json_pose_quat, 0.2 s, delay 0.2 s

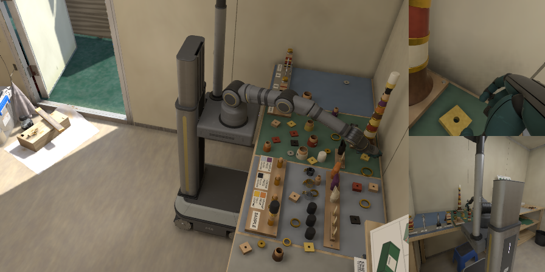R 708 -85 37, 2 37 -93, 100 -5 0, 29, tips 13 11 91, 13 68 92, 5 36 62. Base. Camera 263 -1418 1318, -17 69 -70, 97 25 1
{"arm": {"position": [0.708, -0.085, 0.037], "rotation": [0.131, -0.711, -0.677, -0.138], "gripper": 0.029, "thumb": [0.013, 0.011, 0.091], "index": [0.013, 0.068, 0.092], "middle": [0.005, 0.036, 0.062]}, "base": [0.000, 0.000, 0.000]}

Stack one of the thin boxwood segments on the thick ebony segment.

{"arm": {"position": [0.708, -0.068, -0.001]}}
